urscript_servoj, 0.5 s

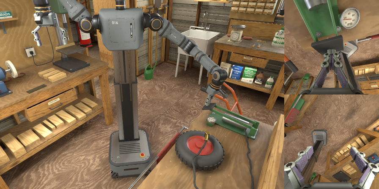R joints 4 146 110 145 -77 12, 402 -338 553, 0 0 -100, 0 -100 0, 106. L joints -4 56 73 61 -87 15, 349 544 103, -15 -9 -98, 50 -87 0, 0. Torso joints 922. Camera 1312 -6 814, -84 9 -53, 11 99 -1
servoj([0.0658, 2.5400, 1.9264, 2.5229, -1.3439, 0.2035]) # right
rq_move(0) # right
servoj([-0.0668, 0.9773, 1.2743, 1.0640, -1.5131, 0.2641]) # left
rq_move(255) # left
set_torso([0.922])

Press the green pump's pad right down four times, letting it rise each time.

servoj([0.0508, 2.5648, 1.9177, 2.5448, -1.3343, 0.1924]) # right
servoj([-0.0269, 0.9243, 1.2127, 1.0094, -1.5072, 0.2234]) # left
